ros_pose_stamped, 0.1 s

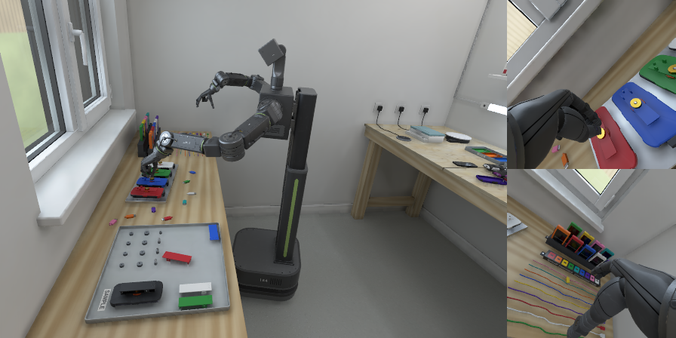R 481 -266 1083, 0 -1 -100, 100 0 0, 81, tips 13 -11 103, 20 90 104, 5 89 105, -8 34 55, -18 33 50. L 575 393 907, 0 1 -100, -99 -15 0, 0, tips 13 -33 105, 20 -41 105, 5 -48 106, -9 -34 50, -18 -34 45. Base. Camera 60 1562 1525, 4 -91 -42, -99 -8 8
right_pose: {position: {x: 0.4811, y: -0.2660, z: 1.0826}, orientation: {x: 0.706, y: 0.708, z: -0.003, w: 0.002}}
right_gripper: {position: 0.0806}
right_thumb: {thumb_x: 0.0127, thumb_y: -0.0107, thumb_z: 0.1032}
right_index: {index_x: 0.0200, index_y: 0.0896, index_z: 0.1039}
right_middle: {middle_x: 0.0051, middle_y: 0.0891, middle_z: 0.1050}
right_ring: {ring_x: -0.0080, ring_y: 0.0342, ring_z: 0.0552}
right_little: {little_x: -0.0180, little_y: 0.0329, little_z: 0.0502}
left_pose: {position: {x: 0.5752, y: 0.3931, z: 0.9070}, orientation: {x: -0.759, y: 0.651, z: 0.004, w: 0.002}}
left_gripper: {position: 0.0000}
left_thumb: {thumb_x: 0.0130, thumb_y: -0.0327, thumb_z: 0.1048}
left_index: {index_x: 0.0197, index_y: -0.0411, index_z: 0.1046}
left_middle: {middle_x: 0.0048, middle_y: -0.0481, middle_z: 0.1057}
left_ring: {ring_x: -0.0086, ring_y: -0.0345, ring_z: 0.0499}
left_little: {little_x: -0.0183, little_y: -0.0342, little_z: 0.0454}
base: {forward: 0.0000, left: 0.0000, turn_left: 0.000}

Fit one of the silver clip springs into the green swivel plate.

right_pose: {position: {x: 0.4812, y: -0.2662, z: 1.0824}, orientation: {x: 0.706, y: 0.708, z: -0.003, w: 0.002}}
right_gripper: {position: 0.0801}
right_thumb: {thumb_x: 0.0127, thumb_y: -0.0108, thumb_z: 0.1033}
right_middle: {middle_x: 0.0050, middle_y: 0.0893, middle_z: 0.1049}
right_ring: {ring_x: -0.0080, ring_y: 0.0344, ring_z: 0.0545}
right_little: {little_x: -0.0179, little_y: 0.0329, little_z: 0.0496}
left_pose: {position: {x: 0.6126, y: 0.3238, z: 0.9065}, orientation: {x: -0.764, y: 0.645, z: 0.001, w: 0.001}}
left_thumb: {thumb_x: 0.0114, thumb_y: -0.0384, thumb_z: 0.1029}
left_index: {index_x: 0.0194, index_y: -0.0413, index_z: 0.1049}
left_middle: {middle_x: 0.0052, middle_y: -0.0430, middle_z: 0.1038}
left_ring: {ring_x: -0.0087, ring_y: -0.0346, ring_z: 0.0501}
left_little: {little_x: -0.0178, little_y: -0.0337, little_z: 0.0459}
base: {forward: 0.0001, left: -0.0001, turn_left: 0.001}
